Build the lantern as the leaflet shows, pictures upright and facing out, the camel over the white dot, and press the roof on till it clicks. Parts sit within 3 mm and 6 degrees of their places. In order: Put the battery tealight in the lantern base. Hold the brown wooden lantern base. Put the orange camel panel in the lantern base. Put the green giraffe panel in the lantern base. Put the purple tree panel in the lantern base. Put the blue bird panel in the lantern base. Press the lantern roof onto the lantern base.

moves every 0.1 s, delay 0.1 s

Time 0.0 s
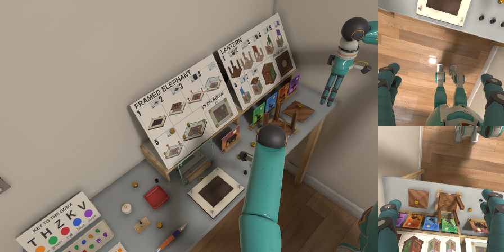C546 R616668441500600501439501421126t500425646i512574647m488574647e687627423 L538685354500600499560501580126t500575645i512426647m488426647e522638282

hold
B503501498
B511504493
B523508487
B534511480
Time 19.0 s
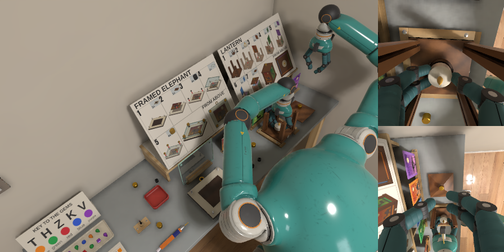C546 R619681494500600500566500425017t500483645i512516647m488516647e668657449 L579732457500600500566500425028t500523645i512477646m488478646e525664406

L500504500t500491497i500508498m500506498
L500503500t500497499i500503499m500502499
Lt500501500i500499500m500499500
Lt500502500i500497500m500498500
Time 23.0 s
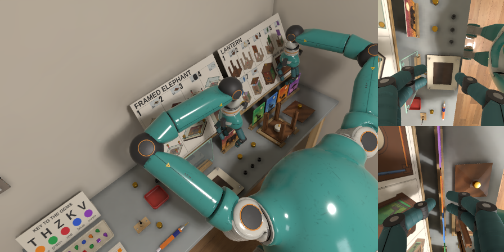C546 R595705507499600500566500425017t500483645i512516647m488516647e650647456 L518684404500600500566500425045t500531645i512469646m488469647e458636361

R500513498
R500520498
R500523499t500504500i500495500m500495500
R500520500t500505500
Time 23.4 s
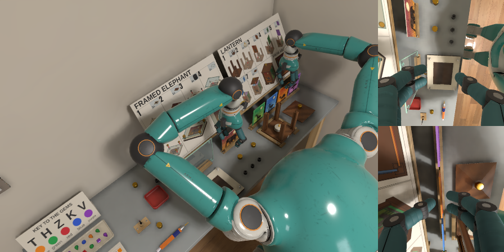C546 R595712506499600500566500425016t500483645i512516647m488516647e651649456 L518684404500600500566500425045t500531645i512469646m488469647e458636361

R500515500i500495500m500495500
R500508500t500505500i500494500m500494500
R500503500t500505500i500495500m500494500
Ri500494500m500494500
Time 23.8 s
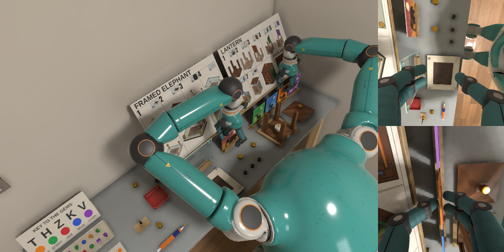C546 R595717506499600500567500425005t500488645i512510647m488510647e651649457 L518684404500600500566500425045t500531645i512469646m488469647e458636361

Rt500501500i500497500m500497500
R500499500t500512494i500490495m500491495
R500495500t500524486i500482490m500482490e502503500
R500488500t500532478i500475485m500475485
R501478500m500476486 L500499500
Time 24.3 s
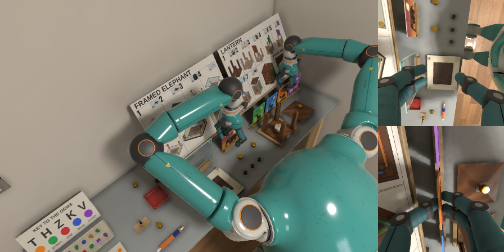C546 R595715506499600500567500425000t500491645i512507646m488507646e651650457 L518684404500600500566500425045t500531645i512469646m488469647e458636361

R500466500t500530480
R500456500
R500448498
R498447487499500499500
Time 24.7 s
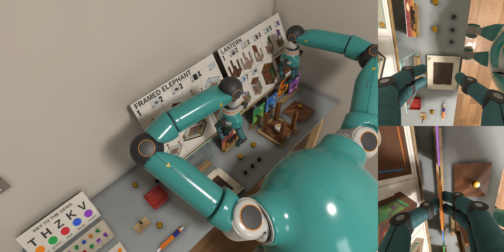C546 R595702506499600500566501425000t500492644i512507646m488507646e651647456 L518684404500600500566500425045t500531645i512469646m488469647e458636361

R496453473499500498500
R493472456499500498500
R491490445498500498500
R491498440
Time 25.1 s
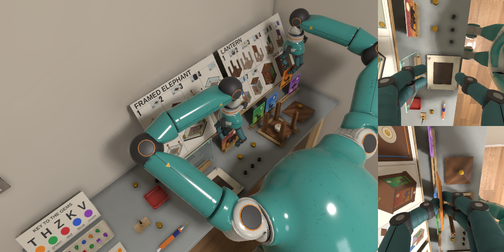C546 R594683495500600499566499425000t500492644i512507646m488507646e652643453 L518684404500600500566500425045t500531645i512469646m488469647e458636361

R491500439498500499500
R490501438498500499500
R490501440498500498500
R492501448
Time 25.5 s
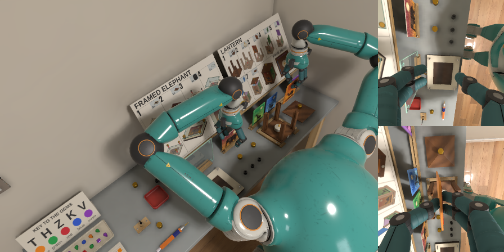C546 R590683469502600498566497425000t500492644i512507646m488507646e658645451 L518684404500600500566500425045t500531645i512469646m488469647e458636361

R493501459498500499500e499498500
R495504474
R497506486498500500500
R499504494498500500500
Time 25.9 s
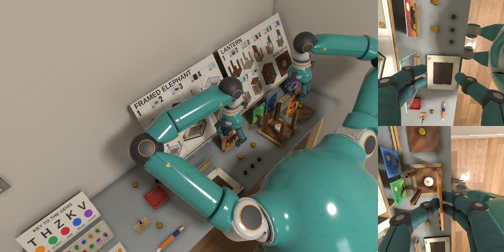C546 R588683451504600497566495425000t500492644i512507646m488507646e658644450 L518684404500600500566500425045t500531645i512469646m488469647e458636361

hold
hold
hold
R498501501498500500500
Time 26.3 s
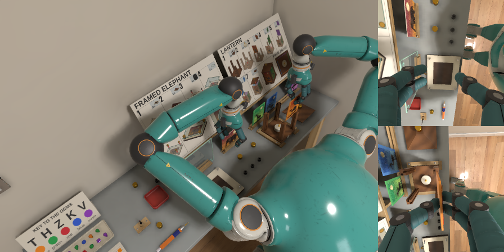C546 R588684450504600495566494425000t500492644i512507646m488507646e658644450 L518684404500600500566500425045t500531645i512469646m488469647e458636361

R497502501496500499500
R497503501
R499503500
R500503500
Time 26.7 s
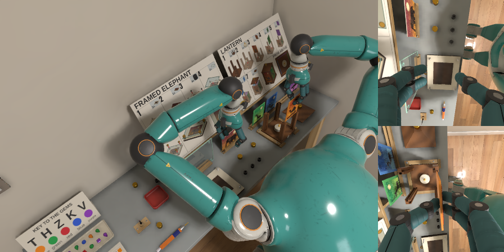C546 R586685450505600492566490426000t500492644i512507646m488507646e656644450 L518684404500600500566500425045t500531645i512469646m488469647e458636361

R500504500
R500505500
R500505500
R500503500
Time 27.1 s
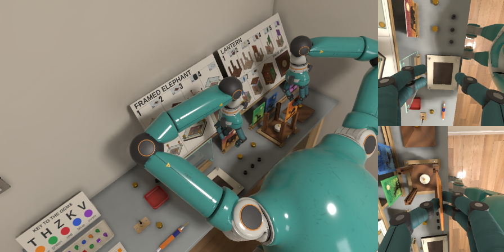C546 R587687450505600492566490426000t500492644i512507646m488507646e657644451 L518684404500600500566500425045t500531645i512469646m488469647e458636361

hold
hold
R500507500
R500515500
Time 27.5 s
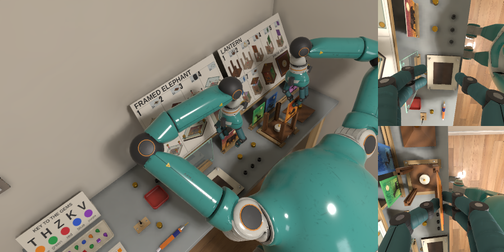C546 R587688450505600492566490426000t500492644i512507646m488507646e657645451 L518684404500600500566500425045t500531645i512469646m488469647e458636361

R500523500
R500528500
R500532500
R499533501
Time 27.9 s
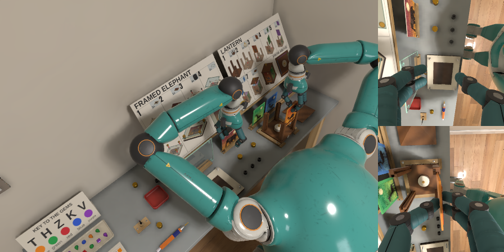C546 R587699450505599492566490426000t500492644i512507646m488507646e658647451 L518684404500600500566500425045t500531645i512469646m488469647e458636361

R499531501
R500526500
R500519500
R500513500t500522487i500481490m500481490
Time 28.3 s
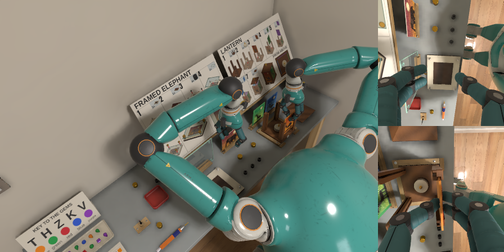C546 R587711450505599491566490426000t500492644i512507646m488507646e658649452 L518684404500600500566500425045t500531645i512469646m488469647e458636361

R500508500t500508496i500493497m500493497
R500504500500501500500t500499500i500501500m500501500
Rt500498500i500502500m500502500
Rt500497500i500503500m500503500
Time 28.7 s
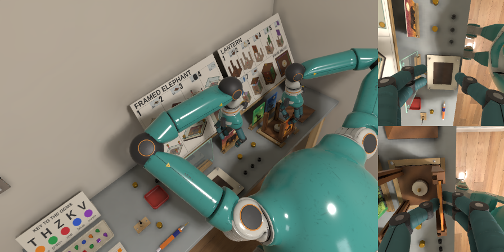C546 R587714450505600492566490426000t500491644i512508646m488508646e658649453 L518684404500600500566500425045t500531645i512469646m488469647e458636361

Rt500496500i500504500m500504500
R500501500t500494501i500506500m500506500
Rt500496501i500504500m500504500
R500495500t500496501i500505500m500505500
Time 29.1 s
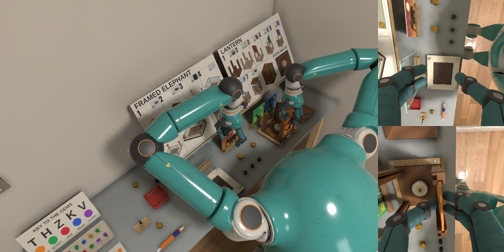C546 R587714450505600492566490425010t500485645i512513646m488513646e658649453 L518684404500600500566500425045t500531645i512469646m488469647e458636361

R500489500m500503500
R499479502
R496470504501500501500
R483473516502500502500e485487502
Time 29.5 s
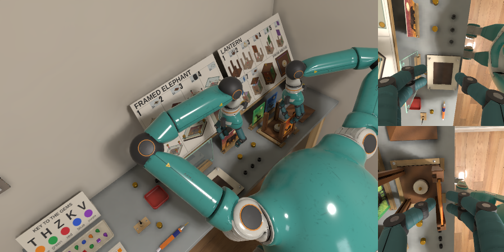C546 R586708451505600492566491425017t500483645i512516646m488516646e658647452 L518684404500600500566500425045t500531645i512469646m488469647e458636361

R467483530503499502500e469480506
R457492539503499501500e458477508
R454497542503500502500e454481508
R459503537503500502500e458487507
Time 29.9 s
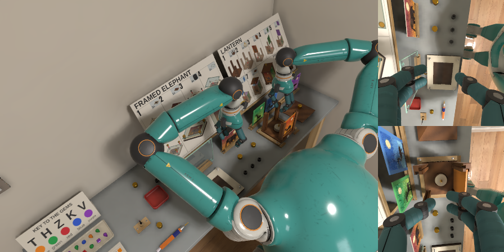C546 R571701464503600496566495425017t500483645i512517646m488516646e641639454 L518684404500600500566500425045t500531645i512469646m488469647e458636361

R468508530503500502500e467494506
R479511519503500502500
R490512509
R498509502
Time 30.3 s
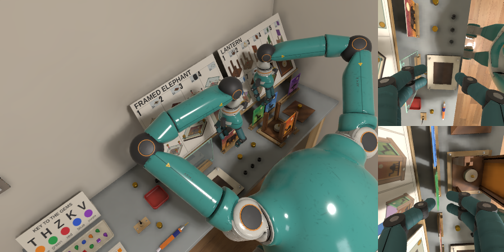C546 R559704474500600499566499425017t500483646i512517646m488516646e631637456 L518684404500600500566500425045t500531645i512469646m488469647e458636361

R501504500501500501500
R501501500
hold
hold
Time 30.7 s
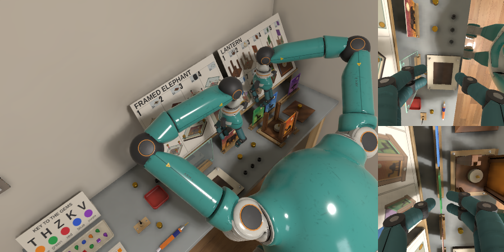C546 R559706474499600500566500425017t500483646i512517646m488516646e632638456 L518684404500600500566500425045t500531645i512469646m488469647e458636361

R500504500
R499509501
R499515501
R500519500t500503500i500498500m500498500
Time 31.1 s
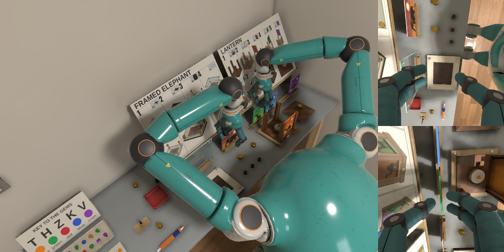C546 R559709475499600500566500425017t500483646i512517646m488516646e631638457 L518684404500600500566500425045t500531645i512469646m488469647e458636361

R500518500t500505500i500495500m500495500
R500514500t500505500
R500509500t500505500i500495500m500495500
Rt500505500i500495500m500495500
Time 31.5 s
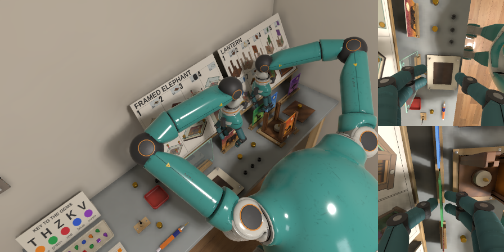C546 R559716475499600500566500425009t500487646i512513647m488512647e630639458 L518684404500600500566500425045t500531645i512469646m488469647e458636361

Rt500505500i500495500m500495500
Rt500505500i500495500m500495500
Rt500503499i500498499m500498499
R500496500t500516491i500488494m500488494
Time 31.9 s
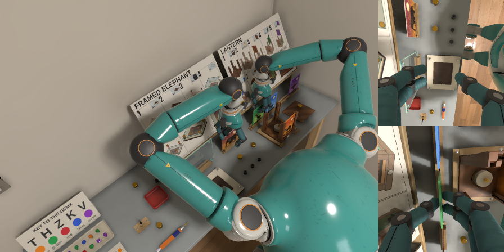C546 R559716475499600500566500425001t500491646i512509647m488509647e630640458 L518684404500600500566500425045t500531645i512469646m488469647e458636361

R500490500t500527483i500479489m500479489
R500480500t500531478i500475486m500475486
R500471500t500530479m500475486
R501459500i500475486e503493495
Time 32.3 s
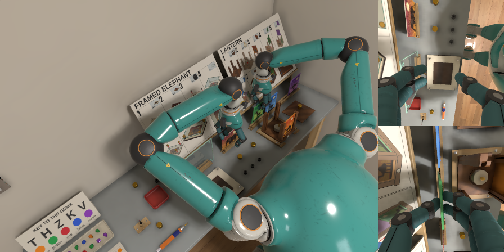C546 R559708475499600500566501425000t500493644i512508646m488508646e631638456 L518684404500600500566500425045t500531645i512469646m488469647e458636361

R501450499e502492494
R502454499500489499500t500529481
R504463498499476499500
R508473497499468499500
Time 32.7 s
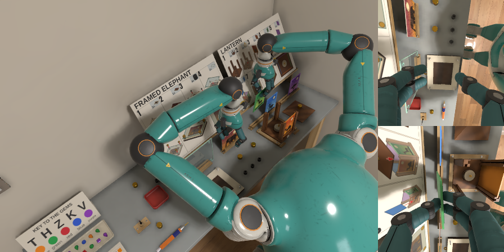C546 R560689474500600499578500437000t500493644i512508646m488508646e632634454 L518684404500600500566500425045t500531645i512469646m488469647e458636361

R513481496500465498500
R519487494500464498500
R524493492500464498500
R528497491500464499500
